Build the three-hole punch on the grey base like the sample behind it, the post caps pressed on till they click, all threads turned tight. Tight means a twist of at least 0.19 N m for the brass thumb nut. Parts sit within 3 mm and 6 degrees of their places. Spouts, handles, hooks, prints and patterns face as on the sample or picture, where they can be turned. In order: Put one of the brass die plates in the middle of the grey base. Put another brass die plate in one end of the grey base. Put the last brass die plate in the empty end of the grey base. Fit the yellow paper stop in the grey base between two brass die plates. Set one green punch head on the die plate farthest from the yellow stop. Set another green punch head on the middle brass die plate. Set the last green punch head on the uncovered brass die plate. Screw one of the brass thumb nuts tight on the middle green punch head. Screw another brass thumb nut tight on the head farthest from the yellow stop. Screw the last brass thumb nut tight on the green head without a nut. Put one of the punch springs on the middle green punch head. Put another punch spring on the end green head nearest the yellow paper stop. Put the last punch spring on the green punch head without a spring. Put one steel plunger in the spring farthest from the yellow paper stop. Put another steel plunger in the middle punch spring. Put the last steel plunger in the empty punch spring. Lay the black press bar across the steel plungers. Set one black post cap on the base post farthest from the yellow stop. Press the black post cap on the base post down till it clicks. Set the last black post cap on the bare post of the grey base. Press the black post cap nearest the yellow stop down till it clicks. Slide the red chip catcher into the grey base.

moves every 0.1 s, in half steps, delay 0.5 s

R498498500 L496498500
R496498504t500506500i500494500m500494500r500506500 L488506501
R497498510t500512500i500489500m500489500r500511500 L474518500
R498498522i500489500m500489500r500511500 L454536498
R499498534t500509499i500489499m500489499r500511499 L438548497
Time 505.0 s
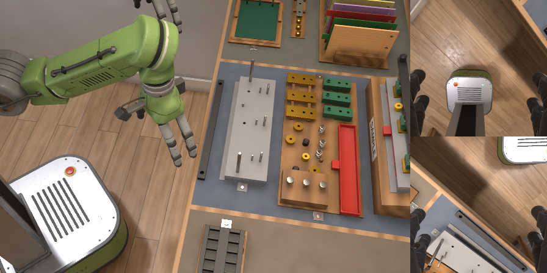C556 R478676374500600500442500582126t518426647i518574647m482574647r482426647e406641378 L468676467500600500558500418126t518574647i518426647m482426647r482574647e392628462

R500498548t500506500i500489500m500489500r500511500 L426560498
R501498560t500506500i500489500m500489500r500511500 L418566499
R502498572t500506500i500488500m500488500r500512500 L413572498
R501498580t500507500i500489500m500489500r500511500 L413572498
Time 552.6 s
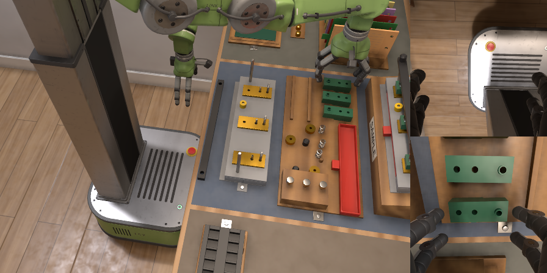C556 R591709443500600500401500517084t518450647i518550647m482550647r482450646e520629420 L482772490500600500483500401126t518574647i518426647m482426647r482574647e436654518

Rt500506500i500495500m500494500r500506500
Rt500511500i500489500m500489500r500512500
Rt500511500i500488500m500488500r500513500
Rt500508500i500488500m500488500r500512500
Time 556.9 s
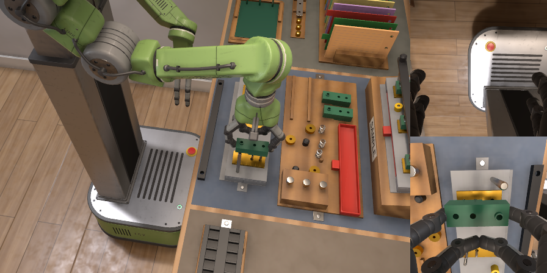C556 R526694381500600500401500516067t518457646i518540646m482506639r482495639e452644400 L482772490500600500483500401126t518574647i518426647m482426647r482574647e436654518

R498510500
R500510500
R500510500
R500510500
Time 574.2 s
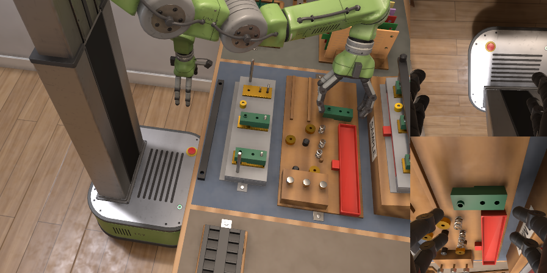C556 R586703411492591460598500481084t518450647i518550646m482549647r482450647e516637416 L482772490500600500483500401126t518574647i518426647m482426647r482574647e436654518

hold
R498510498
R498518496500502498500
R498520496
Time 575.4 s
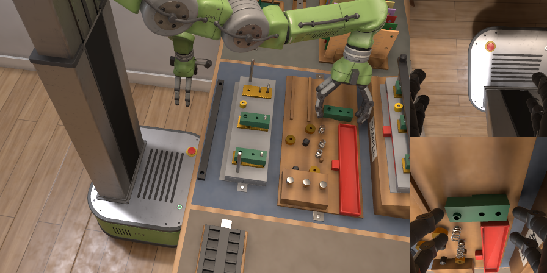C556 R586709410492591460598500480084t518450647i518550646m482549647r482450647e517638416 L482772490500600500483500401126t518574647i518426647m482426647r482574647e436654517

Rt500508500i500491500m500492500r500508500
Rt500512500i500488500m500488500r500512500
Ri500488500m500488500r500512500
Rt500495500i500498500m500488500r500512500
Ri500501500m500489500r500512500
Rt500512498i500483498m500486497r500514497
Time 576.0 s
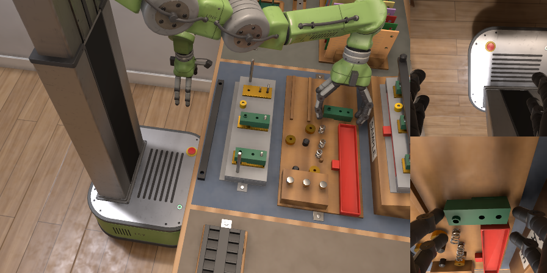C556 R586709410492591460598500480079t518453647i518548646m482547647r482452647e517638416 L482772490500600500483500401126t518574647i518426647m482426647r482574647e436654517

Rt500528496i500465492m500472491r500528491
Rt500538491i500452484m500462483r500537483
Rt500535491m500471486r500529486
R498496500t500538490i500449481m500482492r500518492
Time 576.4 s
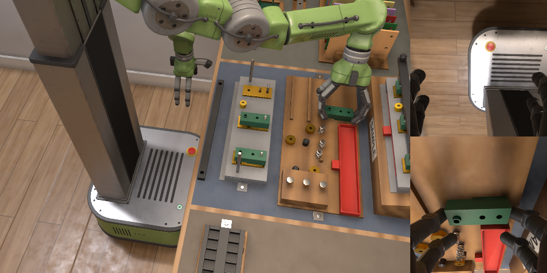C556 R586709410492591460598500480074t518453647i518543647m482533647r482467647e517638416 L482772490500600500483500401126t518574647i518426647m482426647r482574647e436654517

R496484500t500538489m500488495r500513495
R492470501
R472460506m500487494
R447454515
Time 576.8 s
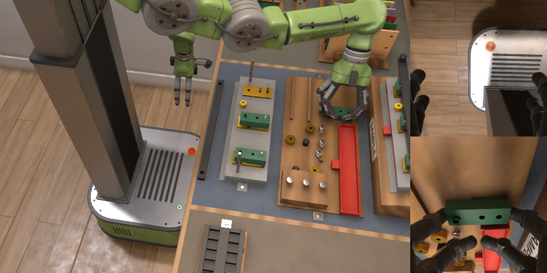C556 R586709410492591460598500480067t518458646i518541646m482505637r482494637e517638416 L482772490500600500483500401126t518574647i518426647m482426647r482574647e436654517

R422452525
R406454530498498502500
R396460533498498502500
R394464533
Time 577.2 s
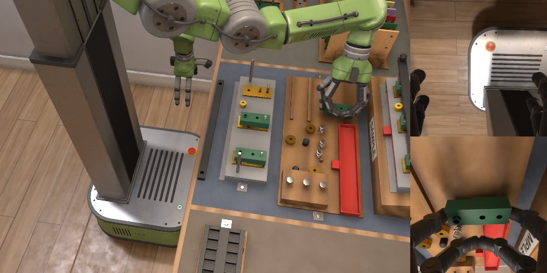C556 R584704411493591460598499480067t518459646i518541646m482505639r482495639e514640415 L482772490500600500483500401126t518574647i518426647m482426647r482574647e436654517

R394468533500500502500
R394474533500498502500
R396480531
R406488528
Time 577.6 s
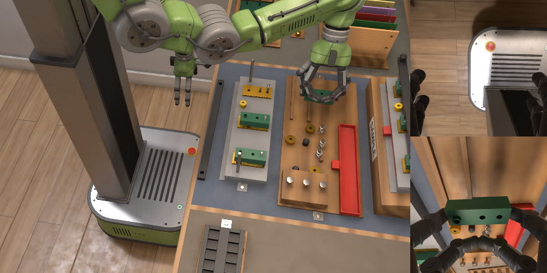C556 R566695417494591460598499482067t518459646i518541646m482505639r482494639e498647415 L482772490500600500483500401126t518574647i518426647m482426647r482574647e436654517

R429502520498500504500
R455514514e471482492 Le500502500
R478516506e488492497
R494512503e496500498
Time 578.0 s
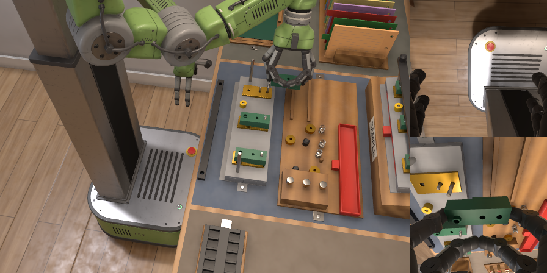C556 R545689424495592460599498483067t518459646i518541646m482505639r482494639e481644413 L482772490500600500483500401126t518574647i518426647m482426647r482574647e436654517

Re498500498 Le502496500
hold
hold
R498500498
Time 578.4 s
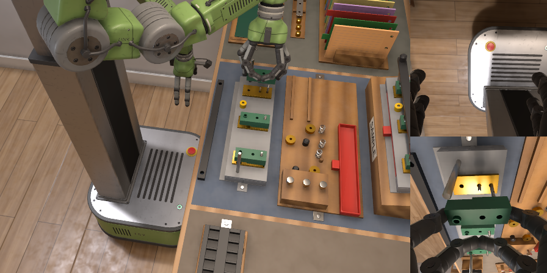C556 R534691427494591460599500483067t518459646i518541646m482505639r482494639e473640411 L482772490500600500483500401126t518574647i518426647m482426647r482574647e436654517

hold
hold
hold
R500500500
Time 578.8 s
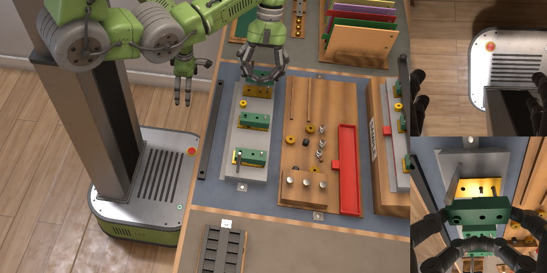C556 R534692427493591460599500483067t518459646i518541646m482505639r482494639e474641411 L482772490500600500483500401126t518574647i518426647m482426647r482574647e437653517

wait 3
R500500498
R500502496500498500500
R500504496
R500506498
R500508500
R500508500
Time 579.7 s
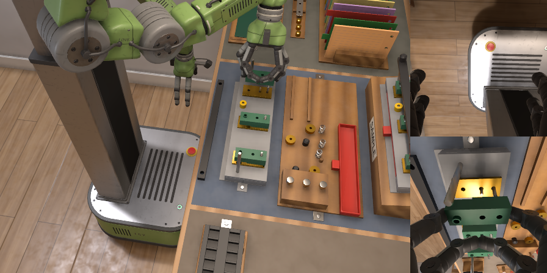C556 R534692427493591460599500483067t518459646i518541646m482505639r482494639e474641411 L482772490500600500483500401126t518574647i518426647m482426647r482574647e437654517

R498510500
R500508500
R498510498
R500510498
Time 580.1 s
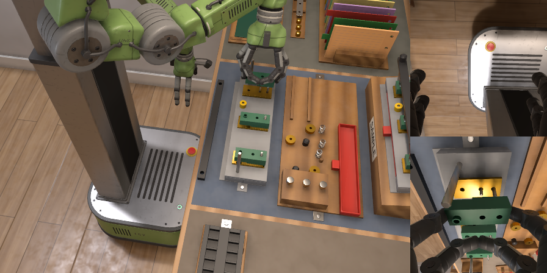C556 R534693426493591459599500484067t518459646i518541646m482505639r482494639e474642411 L482772490500600500483500401126t518574647i518426647m482426647r482574647e437654517

R498510498
R500508500
R498510500
R498510500
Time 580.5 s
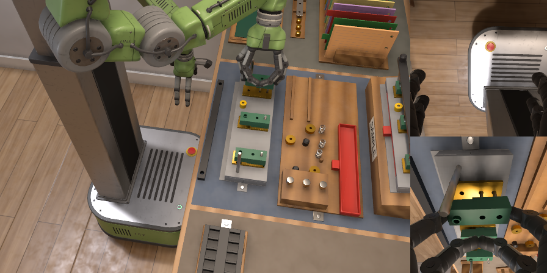C556 R534695427493591459599500484067t518459646i518541646m482505639r482494639e474644411 L482772490500600500483500401126t518574647i518426647m482426647r482574647e437654517

R500510498
R500508498
R500510498
R498510500
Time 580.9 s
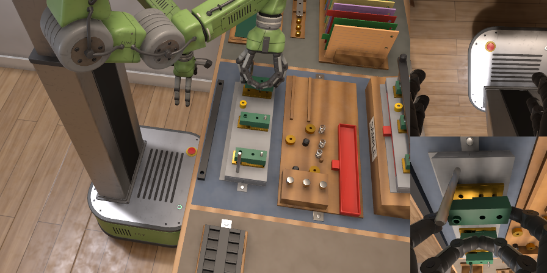C556 R534698427493591459599500484067t518459646i518541646m482505639r482494639e474645411 L482772490500600500483500401126t518574647i518426647m482426647r482574647e437654517

R498510500
R500508500
R500506498
hold
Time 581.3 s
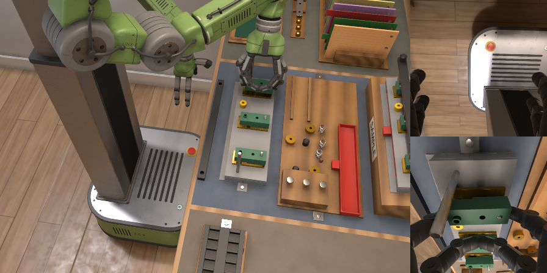C556 R534700426493591459599500484067t518459646i518541646m482505639r482494639e474647411 L482772490500600500483500401126t518574647i518426647m482426647r482574647e437654517

hold
R498500500t500529494i500460489m500490495r500510495
Rt500510499i500486499m500496499r500504499
Rt500499500i500500501m500501500r500499500
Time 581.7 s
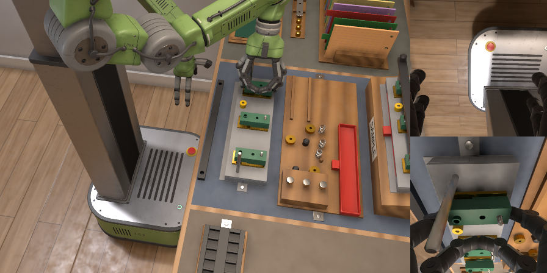C556 R534702426493591459599500484067t518459646i518541646m482505639r482494639e474648411 L482772490500600500483500401126t518574647i518426647m482426647r482574647e437654517

Rt500499500i500501500m500501500r500499500
Rt500498500i500501500m500502500r500498500
Rt500498500i500501500m500502500r500498500
R500500498t500495500i500505500m500508502r500492502
Rt500490500i500511500m500524505r500476505
Rt500489500i500512500m500535506r500465506
Rt500493500i500507500m500533505r500467505
Rt500499500i500501500m500523502r500478502
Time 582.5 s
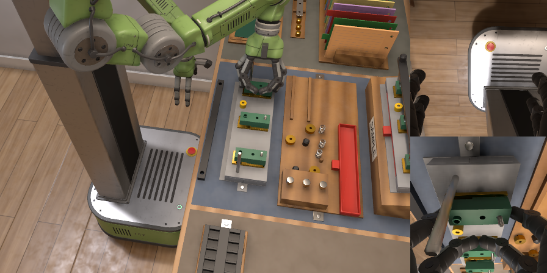C556 R534702427493591459599500484073t518455646i518544647m482508640r482492640e473648411 L482772490500600500483500401126t518574647i518426647m482426647r482574647e437654517

Rt500503500i500497500r500489500
R500498498t500504500i500496500m500505500r500495500
R500486498t500504500i500496500
R500472498502494500500t500503500
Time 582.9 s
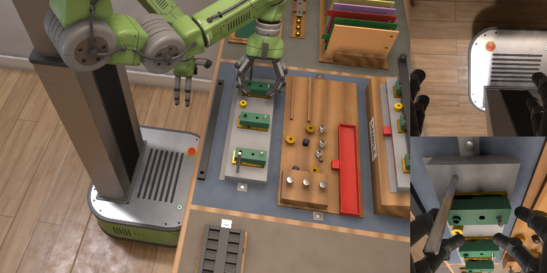C556 R534702426493591459599500484095t518445646i518555647m482538646r482462646e473648411 L482772490500600500483500401126t518574647i518426647m482426647r482574647e437654517

R505466490504474500500m500501500
R510468479508452499500t500503500i500498500m500498500r500503500
R513474469512432501500t500509500i500493500m500492500r500508500
R517480464512422501500t500512500i500489500m500489500r500512500e453506466
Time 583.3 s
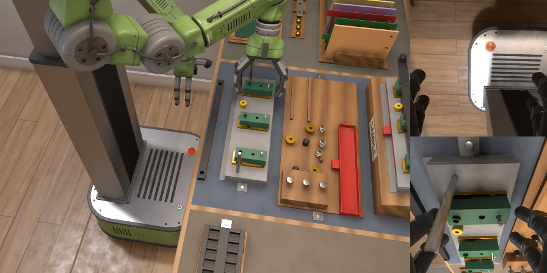C556 R534701426493591459599500484088t518448646i518552647m482549647r482451647e473647411 L482772490500600500483500401126t518574647i518426647m482426647r482574647e437654517

R519486464512418503500i500489500m500488500r500512500e455504468
R521490464512416505500t500506500i500488500m500488500r500512500e462502473
R523492464511418507500t500508500i500488500m500488500r500512500e472500480
R523494464509418509500t500511500i500488500m500488500r500512500e483492487 Le500500500
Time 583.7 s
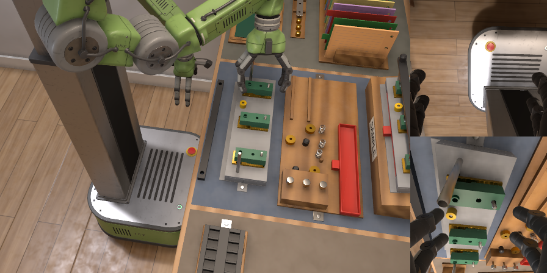C556 R537695423505593465599500515081t518452646i518549647m482547647r482453647e468647407 L482772490500600500483500401126t518574647i518426647m482426647r482574647e437654517

R523498466507418509500t500512500i500489500m500495500r500505500
R523500464505416512500t500505500i500494500m500495500r500505500
R525500464505416512500i500499500m500499500r500501500
R525504464503416514500t500505499i500492498m500490498r500510498
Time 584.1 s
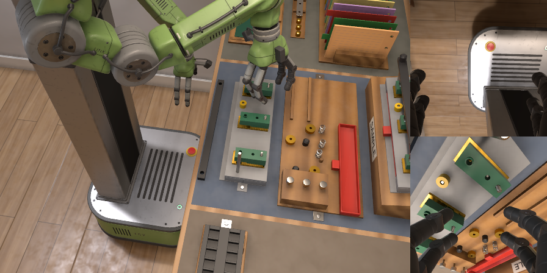C556 R541692416518596481574500568056t518463647i518535647m482533647r482467647e460647401 L482772490500600500483500401126t518574647i518426647m482426647r482574647e437653517

R523508466501416512500t500502500i500498500m500498500r500501500
R523510468497416512500t500504499i500493498m500494498r500506498
R523514466495416512500t500500501i500502501m500503501r500497501
R525520468495418512500
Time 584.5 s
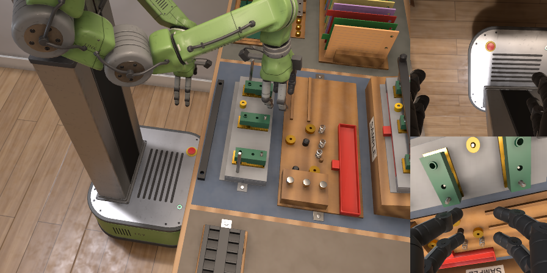C556 R547692409517598496523500597037t518473647i518526647m482526647r482474647e461645400 L482772490500600500483500401126t518574647i518426647m482426647r482574647e437653517

R521530470493424511500i500503501
R518540474493432509500e536488497 Le500502500
R511542483494454505500r500499500
R505536492498476500500
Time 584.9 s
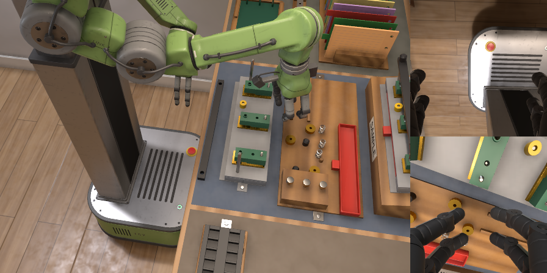C556 R551695403507600503464500593029t518476646i518521646m482521646r482479646e471642399 L482772490500600500483500401126t518574647i518426647m482426647r482574647e437653517

R502524496498490498500
R498514498
hold
R498502500
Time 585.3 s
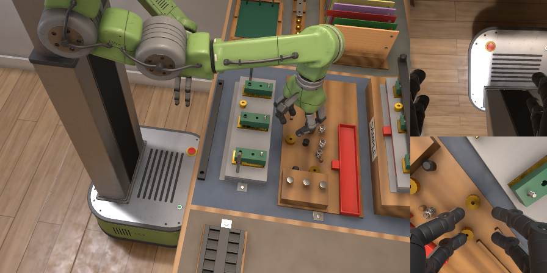C556 R555702397499600501426499567032t518476647i518524647m482524647r482476647e479639398 L482772490500600500483500401126t518574647i518426647m482426647r482574647e437654517

hold
hold
hold
hold
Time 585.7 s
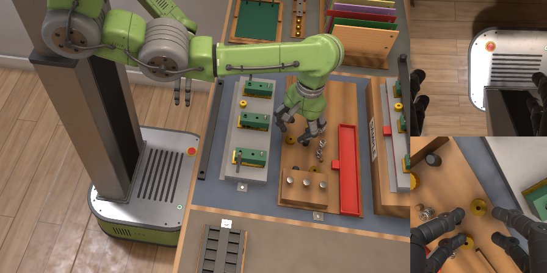C556 R555706397500600500423500564032t518476647i518524647m482524647r482475647e479641398 L482772490500600500483500401126t518574647i518426647m482426647r482574647e437654517

R498498500
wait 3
R500510502
R500520502
R500522500
R500518500
R500514500
R500514500
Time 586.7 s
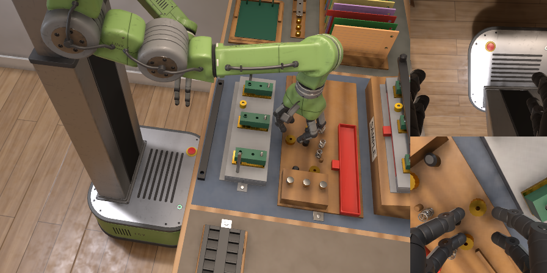C556 R556706397500600500423500564032t518476647i518524647m482524647r482475647e479641399 L482772490500600500483500401126t518574647i518426647m482426647r482574647e437654517

hold
R498502500
hold
hold
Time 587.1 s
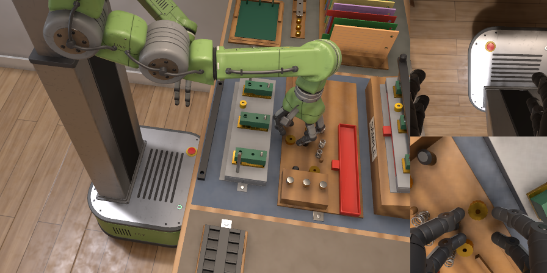C556 R556711397500600500423500564032t518476647i518524647m482524647r482475647e479643399 L482772490500600500483500401126t518574647i518426647m482426647r482574647e437654517

Rt500504500i500497500m500496500r500503500
Rt500506500i500495500m500494500r500506500
Rt500506500i500495500
Rt500506500i500495500m500494500r500506500
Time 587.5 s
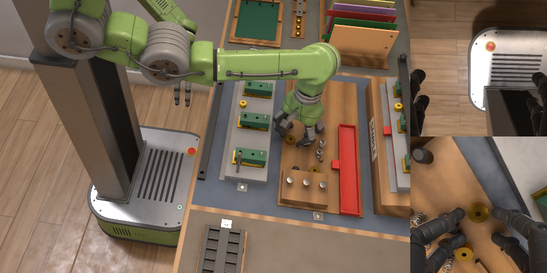C556 R556712397500600500423500564032t518476647i518524647m482524647r482475647e479643399 L482772490500600500483500401126t518574647i518426647m482426647r482574647e437654517

Ri500494500m500494500r500506500
Rt500501500i500499500m500494500r500506500
Rt500500499m500494500r500506500
Rm500495500r500506500
Rt500511496i500486495m500490495r500510495
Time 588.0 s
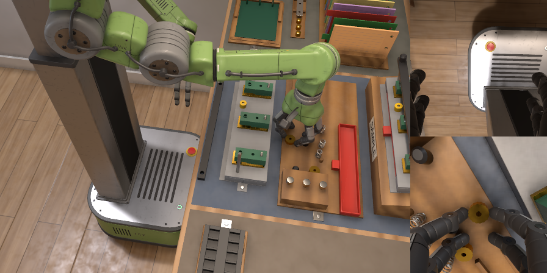C556 R556712397500600500423500564023t518481647i518520647m482519647r482481647e479643399 L482772490500600500483500401126t518574647i518426647m482426647r482574647e437654517

Rt500519493i500475490m500481490r500519490
R500498500t500524490i500468485m500475485r500525485
R498486500t500522490i500468485r500520489
R496470500500496500500t500515494i500476490m500487494r500512494
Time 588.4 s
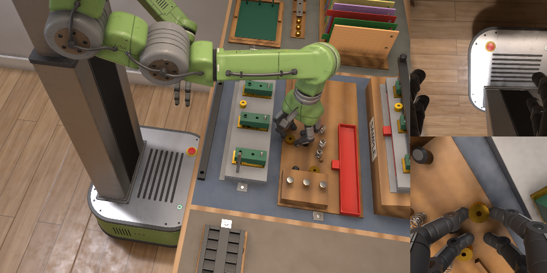C556 R556712397500600500423500564023t518481647i518520647m482512647r482488647e479643399 L482772490500600500483500401126t518574647i518426647m482426647r482574647e437654517

R486450505500482500500t500509496i500483494m500495498r500504498
R475440510500462500500
R461442517500440500500t500511496i500482494m500493497r500506498
R450450522500426502500t500514494i500480492m500490495r500510495e456496504
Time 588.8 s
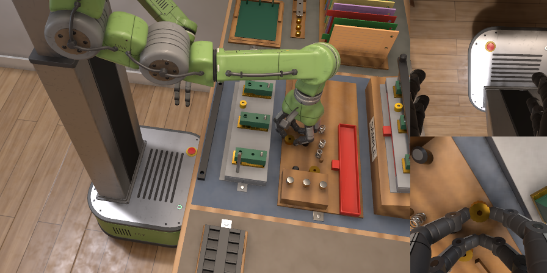C556 R556711397500600500423500564018t518485646i518519647m482505643r482495643e479643399 L482772490500600500483500401126t518574647i518426647m482426647r482574647e436654517

R446460525500420502500t500516494i500477491m500488494r500513494e454512504 Le500500500
R446470525500418502500t500518492i500474488m500485492r500515492e454516502
R448480523500420502500t500520491i500471486m500483490r500517490e456506502
R452490522500426502500t500522490i500469485m500480489r500519489e458504500
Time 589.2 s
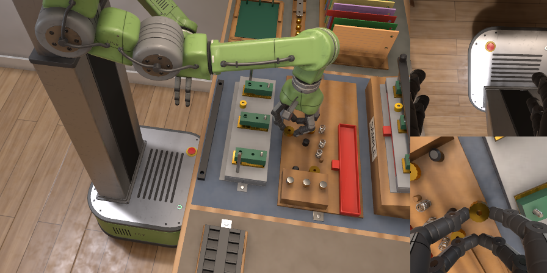C556 R551700399500600500410500543019t518484647i518519647m482505644r482493644e474639399 L482772490500600500483500401126t518574647i518426647m482426647r482574647e437654517

R463496517500444502500e468502499
R475506510500462502500
R488510505500480500500t500518492i500472488m500484492r500516492
R496510502t500512495i500481493m500492496r500508497
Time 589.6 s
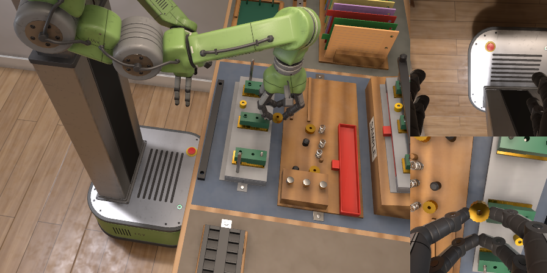C556 R540694404500600500401500487018t518484647i518518647m482505643r482494643e464641400 L482772490500600500483500401126t518574647i518426647m482426647r482574647e436654517

Rt500510497i500484495m500495498r500504499
Rt500510496i500484494r500505498
R500500498
hold
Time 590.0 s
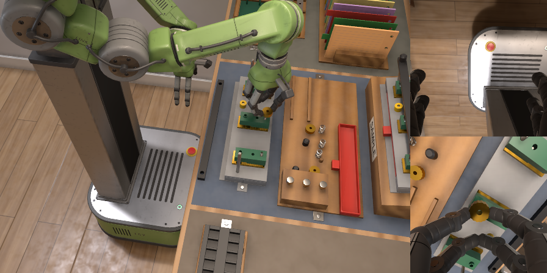C556 R535694407500600499409500457018t518485647i518518647m482505643r482494643e459641399 L482772490500600500483500401126t518574647i518426647m482426647r482574647e436654517

hold
hold
R500500502
R498502504
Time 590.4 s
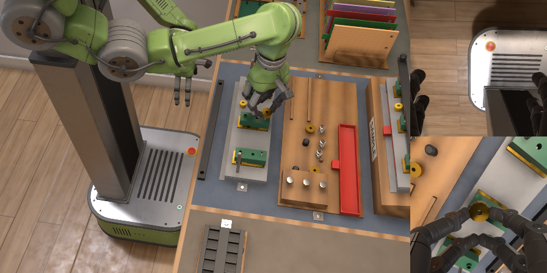C556 R535695407500600499410500457019t518484647i518519647m482506644r482494644e459642399 L482772490500600500483500401126t518574647i518426647m482426647r482574647e436654517

R499504506
R498506504
R500510500
R500510500
R500510500
R500510500
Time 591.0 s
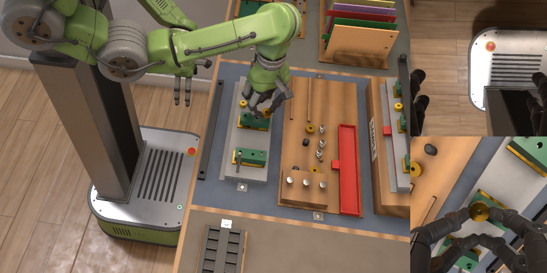C556 R534695407500600499410500457019t518484647i518519647m482506644r482494644e458642399 L482772490500600500483500401126t518574647i518426647m482426647r482574647e436654517

R500508500
R500504500
hold
hold
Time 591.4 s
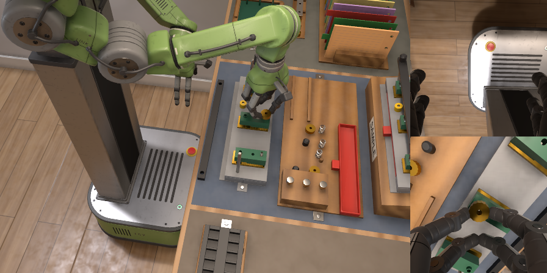C556 R534698408500600499410500457019t518484647i518519647m482506644r482494644e458643399 L482772490500600500483500401126t518574647i518426647m482426647r482574647e436654517

R504502498502526500500
R508502497502556500500
R512502497500584502500
R514502495500600502500t500514495i500481493m500492496r500508496
R515502493500610500500t500516493i500479491m500489494r500511494
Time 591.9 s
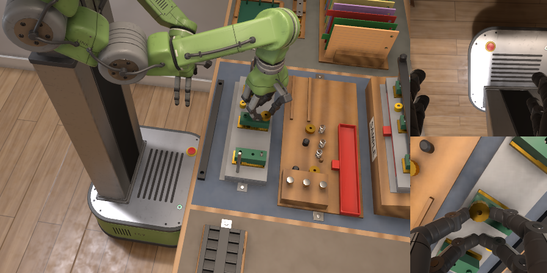C556 R534699407500600499410500457019t518484647i518519647m482506644r482494644e458643399 L482772490500600500483500401126t518574647i518426647m482426647r482574647e436654517

R515502491500612500500t500518493i500476490m500486493r500514493
R511502487500612500500t501520491i500474488m500484491r500516491
R509502485500614500500t501522490i500471486m500481489r500518489
R507502483500614500500t501523490i500470486m500480489r500519489
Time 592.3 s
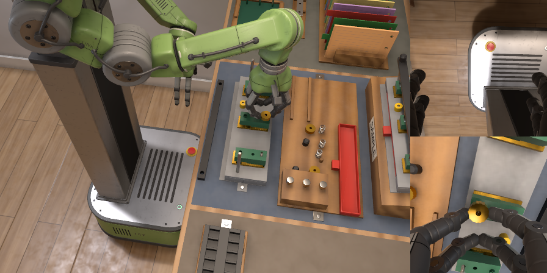C556 R537699408500600500400500509019t518483647i518518647m482506644r482494644e461646400 L482772490500600500483500401126t518574647i518426647m482426647r482574647e436654517

R502502482500612500500
R498502482500612500500
R494502482500612502500
R491502485502614502500e498510498
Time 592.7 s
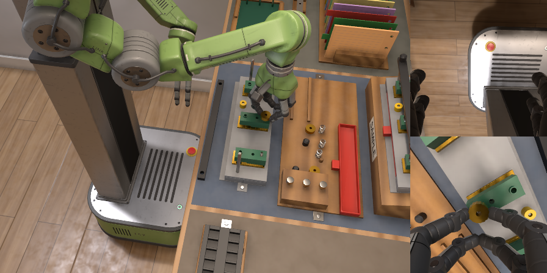C556 R540699406501600500437500577018t518484647i518518646m482505643r482494643e464650400 L482772490500600500483500401126t518574647i518426647m482426647r482574647e436654518

R487502485502614500500e492508499
R485500489500612500500 Le502498498
R483500491500612500500
R482502496500614500500
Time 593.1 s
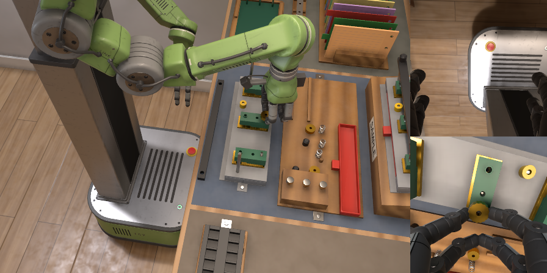C556 R541699402501600500511500599018t518484647i518518646m482505643r482495643e466653399 L482772490500600500483500401126t518574647i518426647m482426647r482574647e436654517

R482502498502612500500
R480500502502612500500
R482500506500608502500t500517493i499477490m500485492r500515493
R489502507500580502500t500506498i500492498m500495498r500505498
